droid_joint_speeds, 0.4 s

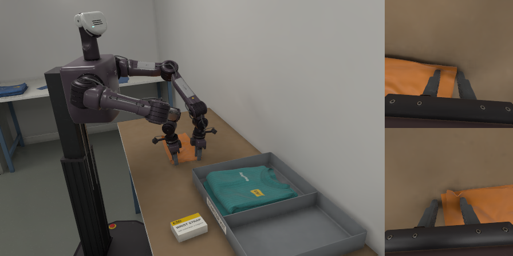R joints 74 4 -111 86 -62 -17 154, 384 60 814, 6 8 -99, -30 95 6, 42. L joints 85 10 -126 67 -58 13 -11, 507 97 814, -10 3 -99, 30 -95 -6, 32. Torso joints 796. Base. Camera 548 -1397 1645, -4 91 -40, 100 2 -5

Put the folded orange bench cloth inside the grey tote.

[-0.01, 0.01, 0.02, 0.01, 0.04, 0.01, -0.02, 0.78, 0.00, 0.00, -0.01, 0.01, -0.02, -0.01, 0.00, 0.78, 0.000, 0.001, 0.000, -0.002]
